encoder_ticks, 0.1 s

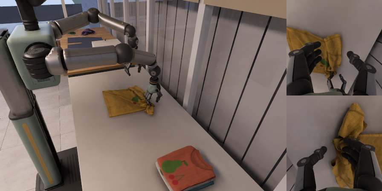R joints 94 10 -126 56 -61 21 -38, 663 -145 37, 0 0 -100, -100 1 0, 41, tips 0 -29 145, 23 32 146, 0 29 145, -23 27 146. L joints 107 15 -119 74 -70 22 -31, 624 124 152, -1 0 -100, 100 1 -1, 70, tips 0 45 145, 23 -43 146, 0 -43 147, -23 -43 147. Torso joints 738. Base. Camera 180 -1040 754, 34 76 -55, 91 -41 1
3115,2159,618,2689,1351,2292,1614,41,0,-29,145,23,32,146,0,29,145,-23,27,146,3263,2222,690,2895,1249,2300,1700,70,0,45,145,23,-43,146,0,-43,147,-23,-43,147,738,0,0,2048

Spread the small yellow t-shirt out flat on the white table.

3121,2165,621,2702,1348,2288,1618,58,0,-39,145,23,38,146,0,38,146,-23,38,146,3262,2227,692,2905,1250,2295,1705,62,0,42,145,23,-40,146,0,-40,147,-23,-40,147,738,0,0,2048
